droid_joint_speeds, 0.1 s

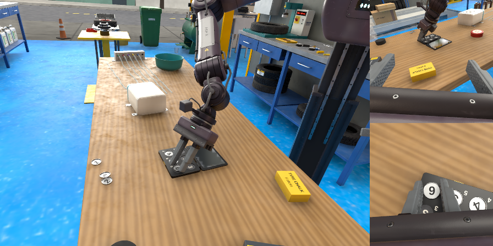R joints 33 63 -70 94 -17 -40 -78, 535 -358 824, 58 -17 -80, -28 -96 0, 25. L joints 17 70 -74 116 6 30 -156, 339 67 960, 28 -95 -13, -94 -25 -21, 110. Torso joints 815. Camera 964 -135 1228, -78 -39 -49, -48 87 7

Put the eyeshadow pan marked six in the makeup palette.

[-0.01, 0.02, 0.00, 0.01, 0.01, 0.01, 0.00, 0.63, 0.00, 0.00, 0.00, 0.00, 0.00, 0.00, 0.00, 0.00, 0.000]
